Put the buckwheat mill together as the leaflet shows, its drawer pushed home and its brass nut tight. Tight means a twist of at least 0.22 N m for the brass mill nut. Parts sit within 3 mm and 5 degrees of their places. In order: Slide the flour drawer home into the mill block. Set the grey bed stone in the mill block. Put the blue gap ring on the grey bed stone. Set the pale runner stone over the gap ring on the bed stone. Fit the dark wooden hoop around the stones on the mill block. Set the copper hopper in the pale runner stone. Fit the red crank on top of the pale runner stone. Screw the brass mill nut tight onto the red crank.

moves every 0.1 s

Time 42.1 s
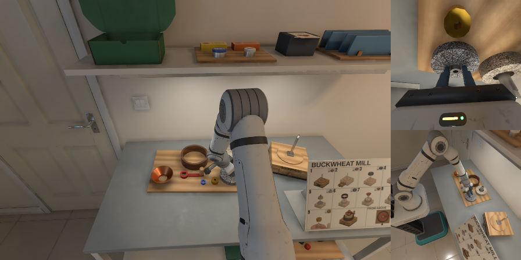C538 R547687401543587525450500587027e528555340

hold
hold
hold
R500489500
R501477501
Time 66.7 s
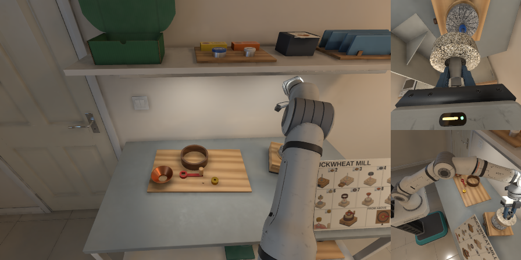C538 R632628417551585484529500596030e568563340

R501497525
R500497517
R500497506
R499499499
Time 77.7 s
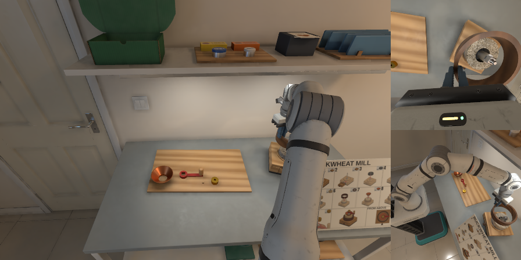C538 R606641419505600502597494522010e567555334

R523522506499500507500
R515513503499500505500
hold
hold
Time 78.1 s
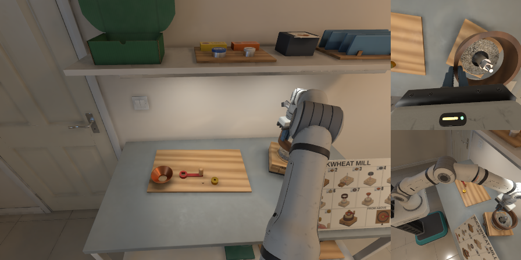C538 R611646420499600500597501522010e573563338

hold
R501500500500500499500
hold
R500504500
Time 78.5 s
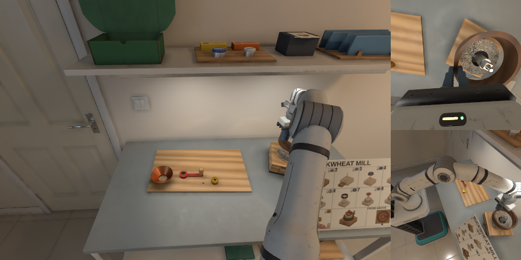C538 R611647420500600500597500522010e573563338

R500514500500500499500
R501524500
R501530500
R501529500
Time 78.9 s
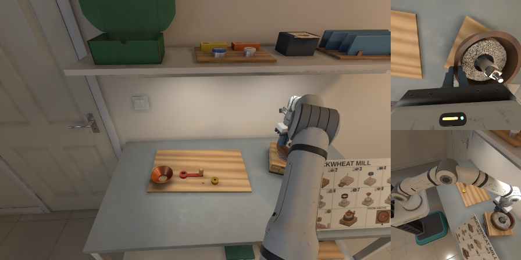C538 R612657420500600500597500522010e574566340

R500524500
R501519500
R503514501
R503511500
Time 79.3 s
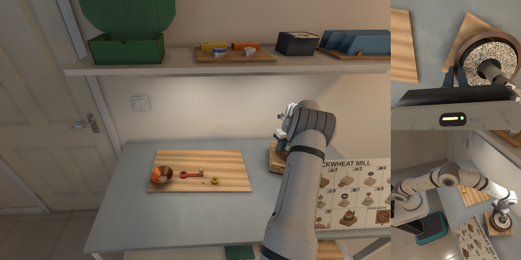C538 R612665420500600500597500522010e575570342

R502508500
R501507500
R501507500
R501506500
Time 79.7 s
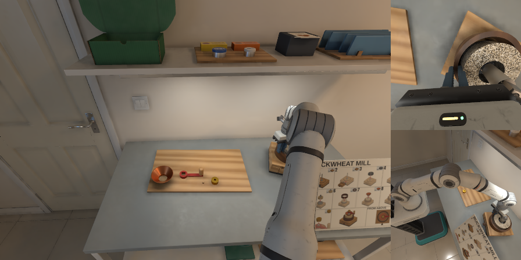C538 R613668420500600500597500522010e576572343

R501503499
hold
hold
R500501499500500500510
R500499499500500500503
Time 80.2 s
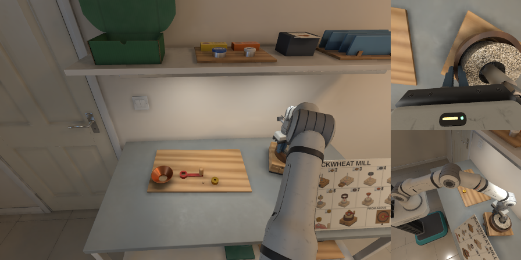C538 R612668420500600500597500523012e576572343

hold
hold
hold
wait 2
R500489500
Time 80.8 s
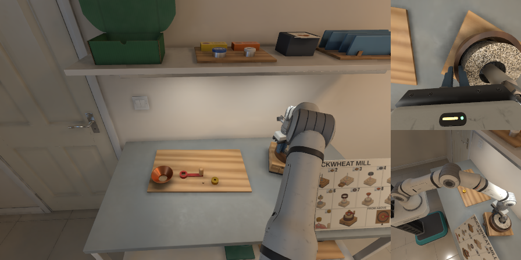C538 R612668420500600500597500523012e576572343

R500478500
R500471499
R498472498
R485478497499501502500
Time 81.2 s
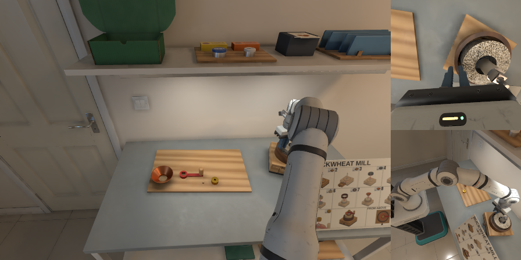C538 R612658420500600501597500522013e574567340

R468486495499502505503
R454496492498502507500
R447504490498502508500
R445508490498502509500
